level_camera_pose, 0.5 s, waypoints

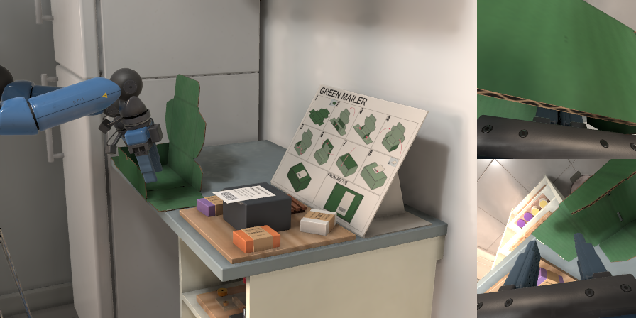R -205 423 1406, 23 97 12, 9 -14 99, 50. L -251 489 1724, 40 85 34, -62 -2 78, 7. Base. Camera 1350, 0 27 96, 100 0 0
R449606601523597512509486599050 L437622681540585534438498578007 B500500500

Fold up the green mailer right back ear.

R469608606521592534568461562050 L437625681542584533438500579000 B500499500
